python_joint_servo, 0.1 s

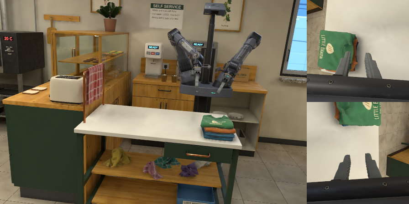R joints 3 34 29 101 -70 42 -26, 566 -103 1066, 52 4 -85, 85 0 52, 30. L joints 6 30 19 115 -22 11 -72, 501 68 1030, 43 -45 -79, -88 0 -48, 29. Torso joints 592. Base. Camera 2504 -186 1452, -96 -11 -27, -13 99 6
right.servo_j([0.061, 0.601, 0.498, 1.766, -1.225, 0.727, -0.456])
right.gripper.move(0.030)
left.servo_j([0.111, 0.516, 0.330, 2.003, -0.389, 0.193, -1.263])
left.gripper.move(0.029)
torso.move(0.592)
base.move(0.000, 0.000, 0.000)

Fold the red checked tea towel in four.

right.servo_j([0.079, 0.571, 0.536, 1.662, -1.075, 0.895, -0.627])
left.servo_j([0.241, 0.515, 0.537, 1.966, -0.295, 0.334, -1.319])
